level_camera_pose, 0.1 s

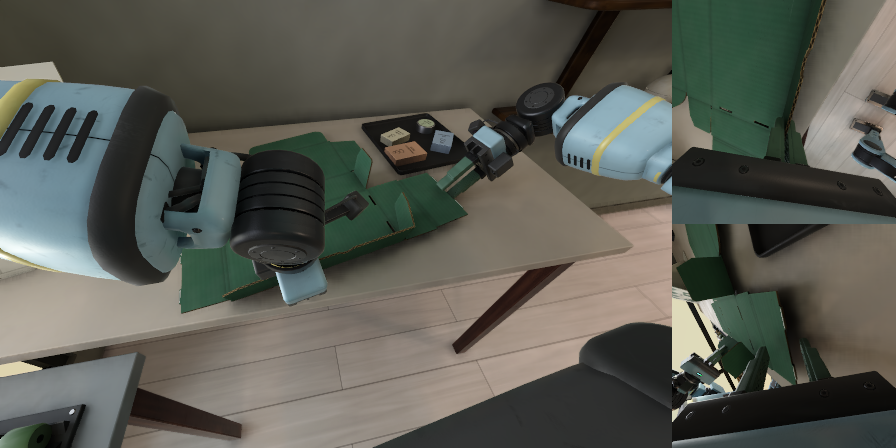R 236 358 420, -69 67 -28, 62 74 26, 44. L -58 342 212, -7 94 32, 36 33 -88, 2. Base. Head -17 48. Camera 395, 0 74 67, 100 0 0
R559589355431567472562574526044 L485585303493594532536533412002 B500500500 E500500

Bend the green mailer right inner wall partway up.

R554590353431567472562574526043 L485586303497595532537531412000 E500499
